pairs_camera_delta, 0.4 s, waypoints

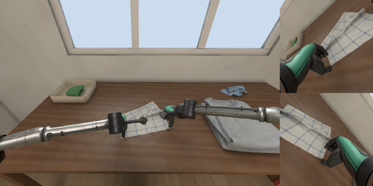R 156 161 645, 0 80 60, -23 -58 78, 42, tips 15 19 125, 21 75 126, 4 75 125, -12 76 122, -28 77 109. L -85 197 598, -1 80 59, 14 59 -80, 41, tips 15 -19 124, 21 -75 125, 4 -75 125, -13 -75 122, -28 -77 109. Base. Head 0 32. Camera 1368, 0 -81 -59

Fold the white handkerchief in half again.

R: position x=+0 y=+13 z=+12 rotation rx=-1.4 ry=+0.0 rz=-0.8 grip=+1 thumb thumb_x=+0 thumb_y=+0 thumb_z=+0 index index_x=+0 index_y=+0 index_z=+0 middle middle_x=+0 middle_y=+0 middle_z=+0 ring ring_x=+0 ring_y=+0 ring_z=+0 little little_x=+0 little_y=+0 little_z=+0 | L: position x=+1 y=+11 z=+14 rotation rx=-1.1 ry=-0.9 rz=-1.1 grip=-1 thumb thumb_x=+0 thumb_y=+0 thumb_z=+0 index index_x=+0 index_y=+0 index_z=+0 middle middle_x=+0 middle_y=+0 middle_z=-1 ring ring_x=+0 ring_y=+0 ring_z=+0 little little_x=+0 little_y=+0 little_z=+0 | base forward=+0 left=+0 turn_left=+0.0
